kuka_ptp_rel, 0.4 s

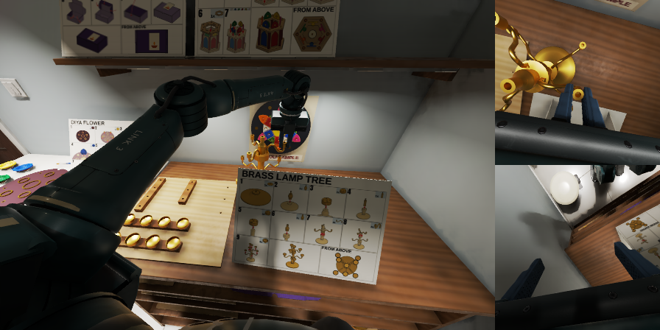R joints 157 70 -125 100 -64 115 -151, 349 -400 416, -1 0 -100, 0 100 0, 110. L joints 105 13 -104 50 -83 84 54, 648 141 274, 22 7 -97, 33 -94 0, 15. Torso joints 410. Base. Head 25 35. Camera 109 37 555, 74 35 -57, 42 -91 0

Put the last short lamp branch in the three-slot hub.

L: PTP_REL {A1 -0.52, A2 0.19, A3 -0.18, A4 0.53, A5 -0.25, A6 -0.61, A7 0.38}
L: GRIP(26.2)
